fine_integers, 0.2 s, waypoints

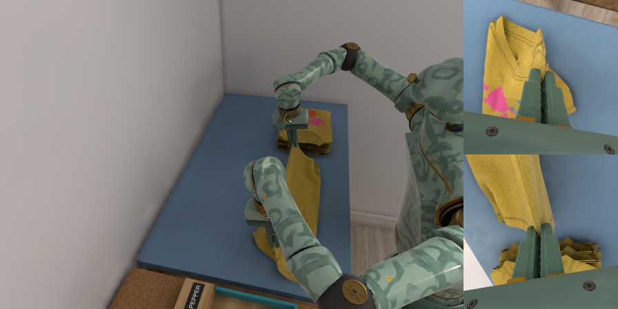R 507 -205 906, -17 -4 -98, 99 0 -17, 3. L 508 218 909, -16 5 -99, 99 0 -16, 3. Base. Camera 464 749 1614, 21 -75 -63, -97 -24 -3
50735,-20538,90575,-21461,-21493,2253,314,50794,21803,90868,-21156,-21119,1145,320,0,0,0

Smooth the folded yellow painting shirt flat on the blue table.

52265,-20567,89205,-21311,-21349,2567,165,52417,21813,89497,-21027,-20971,1461,76,8,-17,-2
